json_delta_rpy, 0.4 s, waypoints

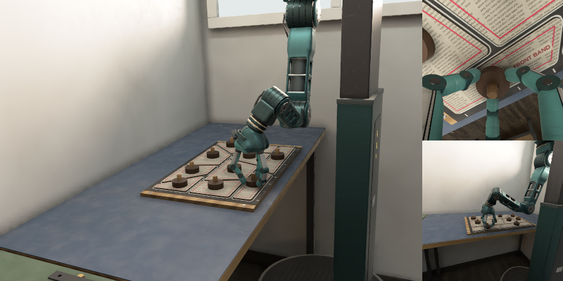R 112 380 855, 0 0 -100, -86 -50 0, 40, tips 0 -28 152, 24 14 152, -25 14 152. Base. Camera -350 1371 1287, 50 -82 -27, -86 -50 -6

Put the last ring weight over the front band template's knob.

{"arm": {"position": {"x": -0.1, "y": -0.4, "z": 2.7}, "grip": 0.38, "thumb": {"thumb_x": 0.0, "thumb_y": -10.2, "thumb_z": 0.3}, "index": {"index_x": 8.9, "index_y": 5.1, "index_z": 0.3}, "middle": {"middle_x": -8.1, "middle_y": 5.2, "middle_z": 0.3}}}
